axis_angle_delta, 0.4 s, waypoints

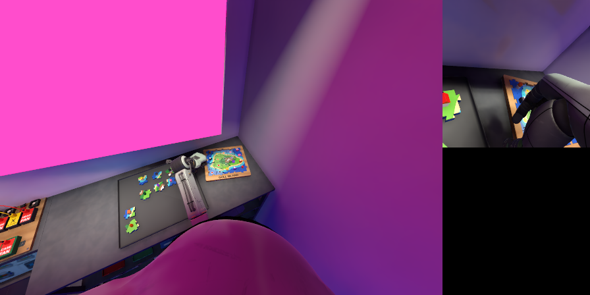R 591 230 70, 5 -1 -100, 95 -31 5, 15, tips 19 32 148, 21 80 150, 8 52 89, -14 48 80. Base. Head 9 50. Camera 106 12 868, 64 10 -76, 15 -99 0

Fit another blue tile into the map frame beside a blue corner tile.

position: -5.6 8.4 -0.5; rotation: -0.01 0.04 -1.00 11.2; gripper: 1.5; thumb: 0.0 0.0 0.0; index: 0.0 0.0 0.0; middle: 0.0 -0.1 -0.1; ring: 0.0 0.0 0.0
base: 0.0 0.0 0.0
